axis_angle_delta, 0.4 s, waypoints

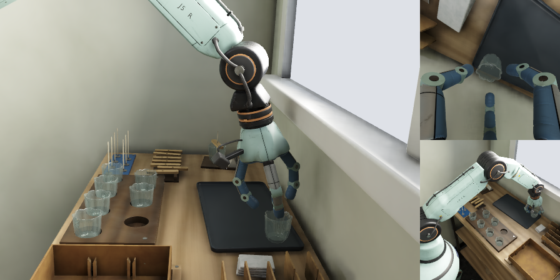R 643 -116 81, 27 1 -96, -1 100 1, 61, tips 0 -39 147, 33 19 147, -33 19 146. Base. Camera 475 -847 390, 6 96 -26, 100 -5 4

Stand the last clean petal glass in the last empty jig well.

position: 1.0 0.0 -3.8; rotation: -0.12 -0.96 -0.26 0.1; gripper: 6.1; thumb: 0.0 0.1 0.0; index: 0.0 0.1 0.0; middle: 0.0 0.0 0.0
